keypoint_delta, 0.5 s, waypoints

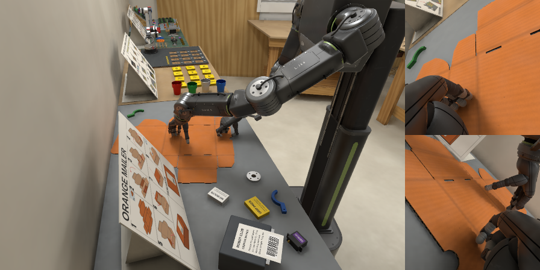R 100 662 944, -12 99 -4, -95 -13 -27, 29, tips 13 11 91, 13 68 91, 5 37 63, -8 34 55, -18 32 50. L -88 641 915, 7 99 -14, 50 -15 -85, 81, tips 12 11 103, 18 -89 104, 3 -87 105, -11 -90 102, -24 -88 86. Base. Camera 1463, 0 57 82, 100 1 0

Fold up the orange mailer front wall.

R499499503480501494481493494t500500500i500501500m501500500r499499500l500500500 L499513502508494492510504491t500500500m499488500r500500500
